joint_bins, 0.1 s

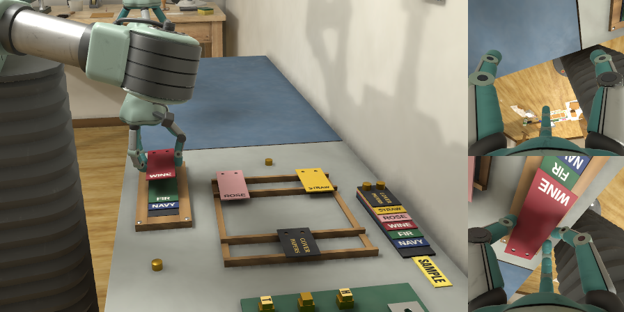R joints 79 40 -96 133 -139 105 71, 346 -150 880, 0 0 -100, -98 18 0, 45, tips 0 -58 146, 12 10 147, -14 10 147. L joints 106 43 -93 122 -112 110 -46, 403 176 1051, 0 0 -100, 0 -100 0, 142, tips 0 82 147, 71 -41 147, -71 -41 147. Torso joints 380. Base. Camera 228 -1071 1295, 28 87 -40, 95 -31 -1

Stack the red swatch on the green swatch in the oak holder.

125 131 130 124 134 123 121 53 128 128 128 128 128 128 128 128 128 128 128 128 128 128 128 128 255 128 128 128 128 128 128 128 128 128 128 128 128 128
